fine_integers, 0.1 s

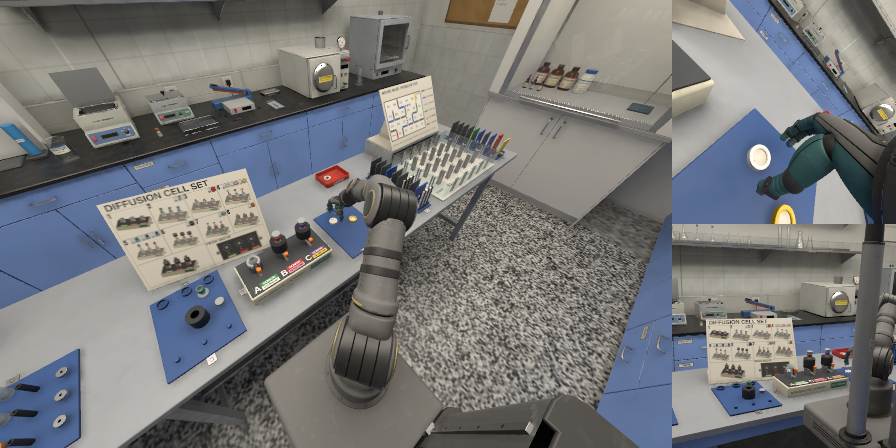R 526 -295 47, 0 -1 -100, 100 -1 0, 59, tips 12 3 105, 18 75 106, 3 75 106. Base. Camera 1 113 697, 54 -42 -73, -61 -79 0
52566,-29528,4710,22260,22067,-23,5920,1223,337,10457,1756,7537,10591,314,7497,10556,0,0,0

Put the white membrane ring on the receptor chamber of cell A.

52596,-29638,4650,22279,22090,1,5945,1230,346,10459,1752,7506,10586,318,7458,10554,-315,933,-11
